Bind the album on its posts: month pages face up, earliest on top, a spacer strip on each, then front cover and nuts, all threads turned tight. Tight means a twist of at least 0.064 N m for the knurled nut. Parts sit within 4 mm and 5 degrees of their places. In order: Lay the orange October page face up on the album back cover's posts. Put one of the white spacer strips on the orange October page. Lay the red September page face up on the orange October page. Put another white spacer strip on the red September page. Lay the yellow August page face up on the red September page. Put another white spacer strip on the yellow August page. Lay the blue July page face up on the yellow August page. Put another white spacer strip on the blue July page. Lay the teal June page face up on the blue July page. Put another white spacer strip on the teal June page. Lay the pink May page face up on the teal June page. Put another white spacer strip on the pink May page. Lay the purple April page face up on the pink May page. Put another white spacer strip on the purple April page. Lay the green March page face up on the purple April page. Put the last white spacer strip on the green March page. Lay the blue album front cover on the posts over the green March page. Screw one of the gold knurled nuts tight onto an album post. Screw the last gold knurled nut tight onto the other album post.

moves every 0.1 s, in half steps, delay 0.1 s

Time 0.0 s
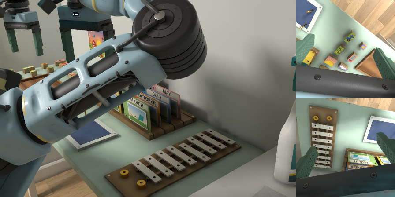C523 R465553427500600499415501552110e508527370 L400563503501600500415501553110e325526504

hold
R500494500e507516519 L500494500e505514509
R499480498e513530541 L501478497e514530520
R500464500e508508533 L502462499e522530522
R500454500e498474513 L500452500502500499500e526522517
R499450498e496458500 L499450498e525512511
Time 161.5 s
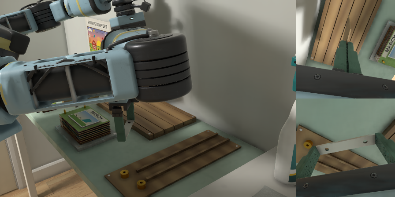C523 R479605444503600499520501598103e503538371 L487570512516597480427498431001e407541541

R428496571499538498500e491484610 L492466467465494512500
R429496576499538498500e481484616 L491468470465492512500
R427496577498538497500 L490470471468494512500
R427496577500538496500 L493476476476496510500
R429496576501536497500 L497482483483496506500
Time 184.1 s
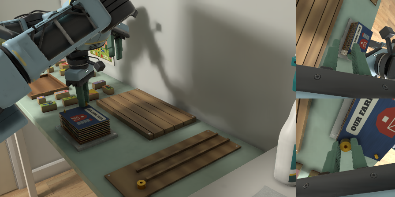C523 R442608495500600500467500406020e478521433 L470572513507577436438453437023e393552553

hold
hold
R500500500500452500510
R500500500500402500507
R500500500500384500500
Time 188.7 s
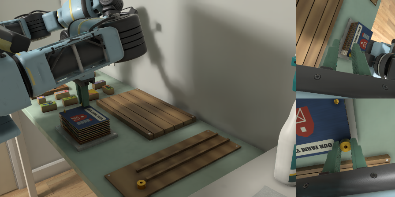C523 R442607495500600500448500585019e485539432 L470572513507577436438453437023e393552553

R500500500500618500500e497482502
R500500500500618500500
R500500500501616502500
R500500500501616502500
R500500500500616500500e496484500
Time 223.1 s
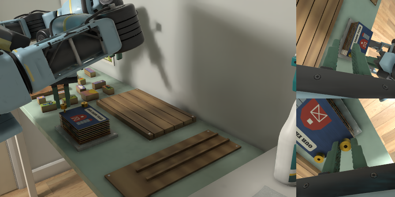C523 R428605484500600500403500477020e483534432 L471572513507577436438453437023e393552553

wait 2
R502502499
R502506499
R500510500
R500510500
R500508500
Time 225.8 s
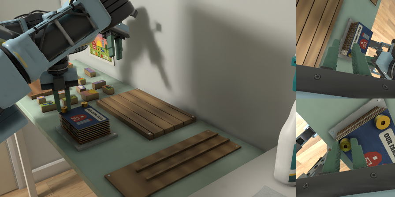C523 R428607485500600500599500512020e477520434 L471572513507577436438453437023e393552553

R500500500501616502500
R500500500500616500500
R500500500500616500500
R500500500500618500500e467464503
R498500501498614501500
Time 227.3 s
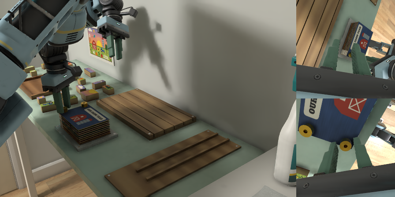C523 R428608484500600500471500404029e465506435 L470572514507577436438453437023e393552553

R503500501502386499500
R498500501502384499500
R497500499499384498500
R500500500499384498500
R500500500500384500500
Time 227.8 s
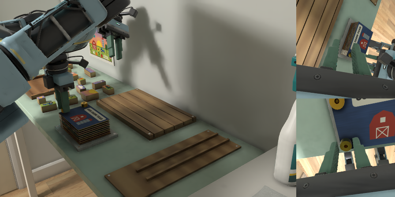C523 R428607485500600500570500429027e476519434 L470572513507577436438453437023e393552553

R500500500500384500500
R500500500502384499500
R500502500502384499500e509520499
R500502500500382500500
R500500500499384498500
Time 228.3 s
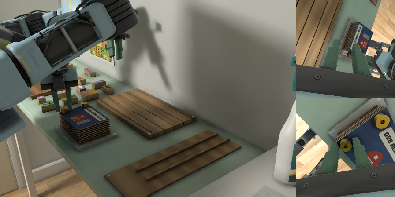C523 R428607485500600500595500531027e480526433 L471572513507577436438453437023e393552553

R500500500500384500500
R500500500500384500500e506516499
R500500500500384500500
R500500500502382499500
R500500500502382499500e503512501
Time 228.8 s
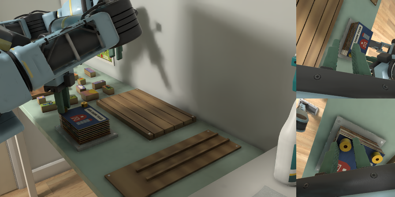C523 R428607485500600500515500599027e482532433 L470573513507577436438453437023e393552553

R502500499499382498500
R500500500499382498500
R500502500500384500500
R500500500500384500500
R500500500500384500500e503508501
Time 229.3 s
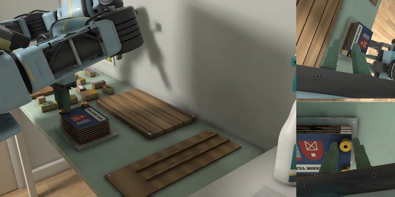C523 R428607485500600500418500557027e483536433 L470572514507577436438453437023e393552553

R500500500499384498500
R500500500501414497500
R500500500500460500500
hold
R500500500
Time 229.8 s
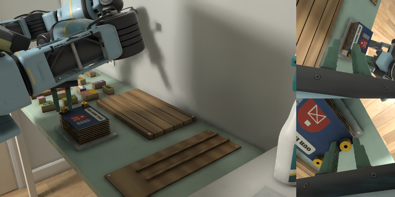C523 R428607485500600500403500477027e484538433 L470572514507577436438453437023e393552553

R500500500500502500496
hold
R500500500500500500496
hold
R500500500500500500496
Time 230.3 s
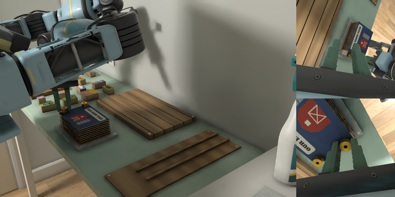C523 R428607485500600500403500477020e484538433 L470572513507577436438453437023e393552553

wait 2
R500500500500532500500
R500500500500580500500e498490501
R500500500500608500500
R500500500500616500500
R500500500500616500500e496482500
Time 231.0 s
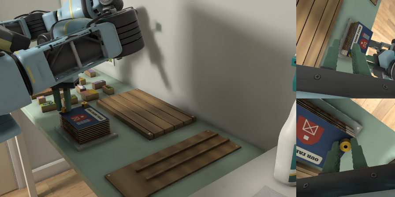C523 R428607485500600500404500527020e483537433 L470572513507577436438453437023e393552553

R500500500501616502500
R500500500501616502500
R500500500500616500500
R500500500500618500500e492480502
R500500500501616502500
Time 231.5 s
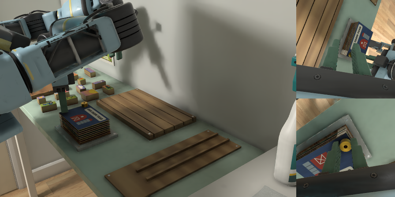C523 R428608485500600500491500600020e482532433 L471572514507577436438453437023e393552553

R500500500500618500500
R500500500500618500500e492484502
R500500500500618500500
R500500500501618502500e489478502
R500500500501616502500
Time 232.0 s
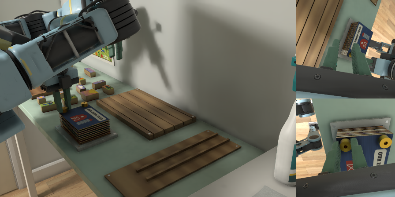C523 R428608485500600500579500561020e481529433 L470573513507577436438453437023e393552553

R500500500500616500500
R500500500498616501500e486476504
R500500500499616503500
R500500500501618502500
R500500500500618500500e480470502
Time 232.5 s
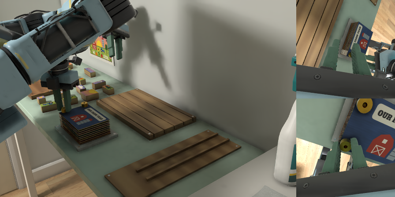C523 R428608485500600500590500456020e478522434 L470572513507577436438453437023e393552553

R498500501500618500500
R498500501500616500500
R500500500501616502500
R498500501501616502500e473466502
R498500501498586501500
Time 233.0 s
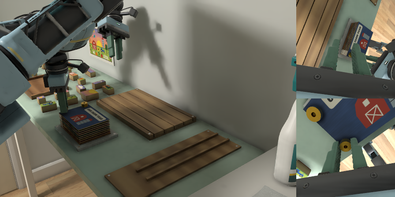C523 R428608485500600500501500400020e473514434 L471572513507577436438453437023e393552553

R498500501500540500500
hold
hold
R498500501500490500510
R498500501500450500507
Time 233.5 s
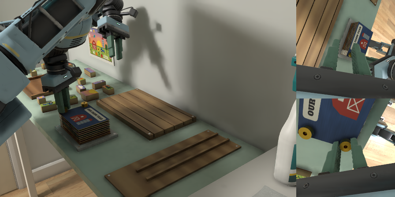C523 R428608485501600500462500407020e469511435 L471572513507577436438453437023e393552553

R500500500500406500500
R502500499500388500500
R502500499500384500500
R500500500500384500500
R500500500502382499500e515522498
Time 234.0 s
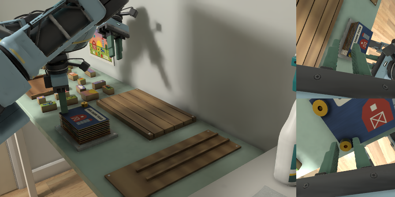C523 R428608484500600500541500409027e475518434 L471572513507577436438453437023e393552553

R500500500502384499500
R500500500499384498500
R500500500500384500500
R500500500500384500500
R500500500502382499500e507520500
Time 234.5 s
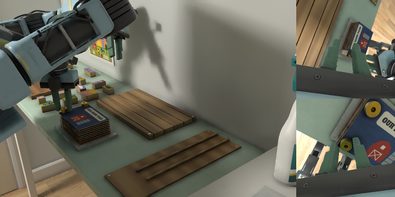C523 R428608485500600500600500496027e479525433 L470572514507577436438453437023e393552553

R500500500502384499500
R500500500500384500500
R500500500499382498500
R500502500499382498500e504512500
R500500500500384500500
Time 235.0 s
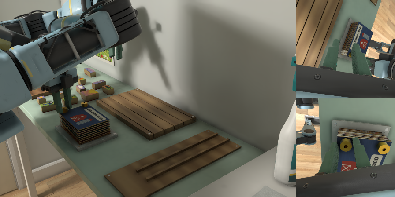C523 R428608485500600500548500588027e482531433 L471572513507577436438453437023e393552553

R500500500500382500500
R500500500500384500500
R500500500500384500500e501510502
R500500500502384499500
R500500500502382499500
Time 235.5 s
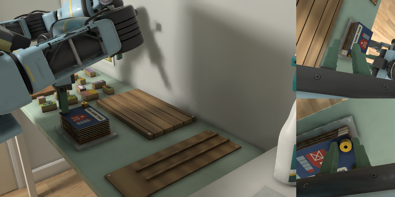C523 R428608485500600500443500582027e483535433 L471572513507577436438453437023e393552553

R502502499499384498500
R500500500499384498500
R500500500500392500500e502504499
R500500500500432500500
hold
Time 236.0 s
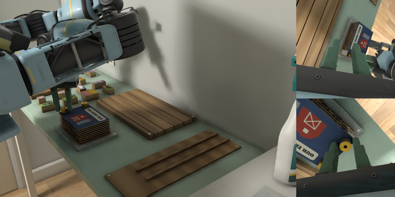C523 R428608485500600500401500488027e484538433 L470572514507577436438453437023e393552553

hold
hold
R500500500500500500496
hold
R500500500500500500496
